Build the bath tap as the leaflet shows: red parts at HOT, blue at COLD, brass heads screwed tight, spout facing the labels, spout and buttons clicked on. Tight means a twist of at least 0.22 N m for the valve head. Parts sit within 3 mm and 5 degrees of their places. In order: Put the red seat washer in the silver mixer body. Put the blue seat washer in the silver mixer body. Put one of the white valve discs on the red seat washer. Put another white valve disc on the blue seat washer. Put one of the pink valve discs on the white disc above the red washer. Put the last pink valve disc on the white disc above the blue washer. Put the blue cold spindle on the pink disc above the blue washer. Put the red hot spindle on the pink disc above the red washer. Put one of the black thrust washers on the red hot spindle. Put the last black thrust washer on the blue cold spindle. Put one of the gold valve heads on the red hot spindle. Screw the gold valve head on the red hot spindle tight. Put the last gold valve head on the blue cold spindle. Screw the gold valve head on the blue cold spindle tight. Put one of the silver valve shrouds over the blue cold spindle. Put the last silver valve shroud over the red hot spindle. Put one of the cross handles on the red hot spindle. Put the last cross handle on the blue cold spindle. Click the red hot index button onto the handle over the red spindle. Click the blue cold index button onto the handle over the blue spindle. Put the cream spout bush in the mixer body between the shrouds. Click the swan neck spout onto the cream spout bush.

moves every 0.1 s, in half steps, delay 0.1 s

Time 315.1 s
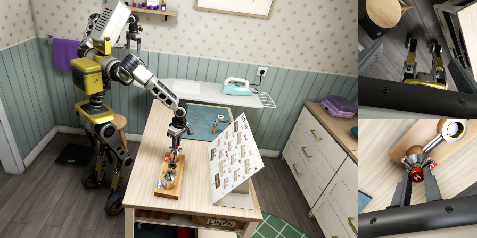C532 R523684476500600500439500420021e464589489 L437627673500600500573500432110e367585689

hold
hold
R500496500500500500510
R500498500500500500508
hold
R500502500500500500500
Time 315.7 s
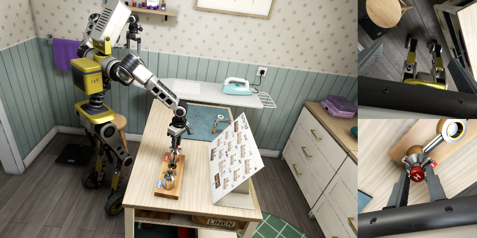C532 R523683476500600500439500420029e464589489 L437627673500600500573500432110e367585689

hold
R499500501
hold
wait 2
R500478506500498500500
R502458520500494500500
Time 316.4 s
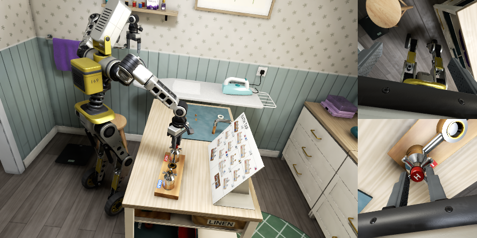C532 R523682476500600500440500420029e464588489 L437627673500600500573500432110e367585689

R507462554500482500500
R511480588500472500500
R515498607500466500500e512488513
R512510609500466500504
R512518609500466500500
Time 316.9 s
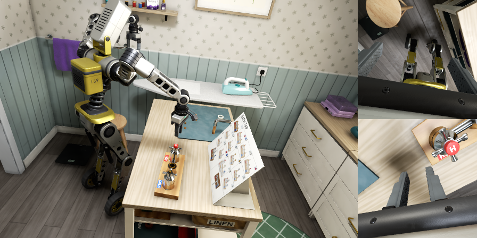C532 R526677495500600500458500409029e464583493 L437627673500600500573500432110e367585689

R515522609501464501500
R515524609501464501500
R513524608501466499500
R512522607501466499500
R512522609500464500500e560534512
